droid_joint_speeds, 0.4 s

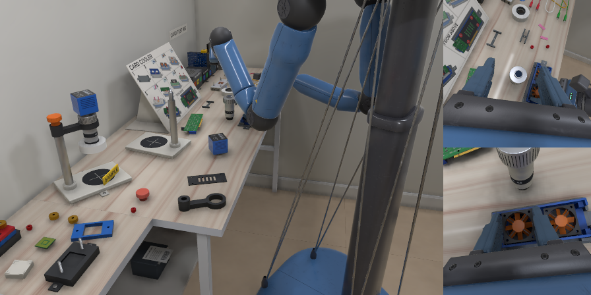R joints -8 -14 119 13 -62 161, 480 -112 41, 63 30 -72, 43 -90 0, 49. L joints -20 18 116 24 -91 156, 557 -54 228, 44 -59 -67, -80 -60 0, 70. Torso joints 706. Base. Camera -420 1091 646, 59 -67 -45, -76 -65 -2

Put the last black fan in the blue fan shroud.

[0.00, 0.00, -0.08, 0.01, 0.08, -0.02, 0.55, 0.00, 0.00, 0.00, 0.00, 0.00, 0.00, 0.26, 0.000, 0.000, 0.000, 0.000]
